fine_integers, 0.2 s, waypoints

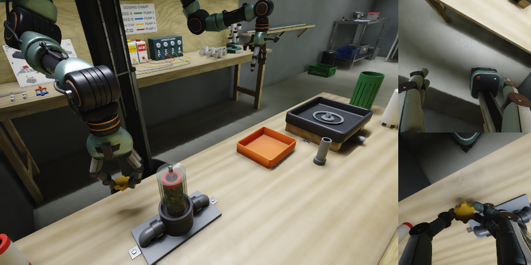R 441 -479 100, -1 0 -100, 71 70 0, 27, tips 0 -22 145, 12 22 147, -12 22 147. L 516 333 205, 0 0 -100, 0 -100 0, 126, tips 0 75 145, 12 -74 147, -12 -74 147. Base. Camera 794 -697 455, -44 73 -52, 86 50 -3
44094,-47906,9995,-12076,-28907,-24,2710,0,-2195,14479,1151,2236,14665,-1152,2216,14667,51616,33328,20495,-31416,-3,29,12610,0,7514,14544,1151,-7409,14653,-1151,-7409,14653,0,0,0

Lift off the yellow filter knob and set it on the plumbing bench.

43165,-47993,5411,-17295,-26122,-41,1234,0,-142,13646,1152,489,14095,-1152,524,14130,51665,33344,20452,-31420,-3,22,12610,0,7515,14544,1151,-7410,14652,-1152,-7410,14652,13,-27,-2
